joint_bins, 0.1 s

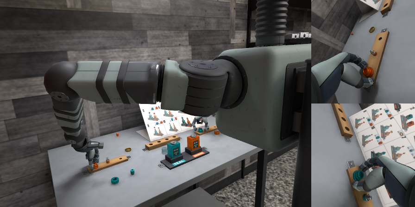R joints 100 46 44 92 15 5 -75, 558 -232 25, 0 0 -100, 86 50 0, 41, tips 13 13 105, 20 66 106, 5 66 106, -8 34 55. L joints 107 55 29 82 6 -13 -82, 546 368 27, -1 0 -100, -87 49 0, 41, tips 13 -12 105, 20 -66 105, 5 -66 105, -8 -34 55. Torso joints 807. Base. Camera -240 497 451, 85 -48 -24, -50 -86 -7

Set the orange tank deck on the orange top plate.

128 128 128 128 128 128 128 125 128 129 128 128 127 128 128 128 128 128 128 128 128 128 128 128 128 128 128 128 128 128 128 128 129 128 128 128 128 128 128 128 128 128 128 128
